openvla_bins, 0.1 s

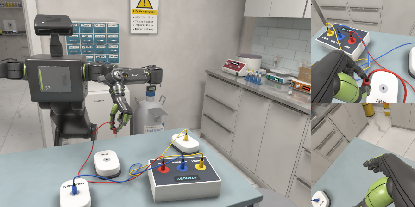R -654 -87 869, 71 69 -14, -63 53 -57, 96, tips 15 -12 123, 21 106 124, 4 106 125, -13 107 122, -28 104 102. L -166 101 975, -34 94 -2, -84 -29 46, 4, tips 15 -34 124, 16 -60 125, 6 -44 65, -10 -42 58, -22 -41 53. Base. Camera 608, 3 -94 -35

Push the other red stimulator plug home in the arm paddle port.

128 128 128 128 128 128 255 128 128 128 128 128 128 128 128 128 128 128 128 128 128 128 123 134 121 114 128 131 0 128 128 128 128 130 128 128 128 128 128 128 128 128 128 128 128 128 128
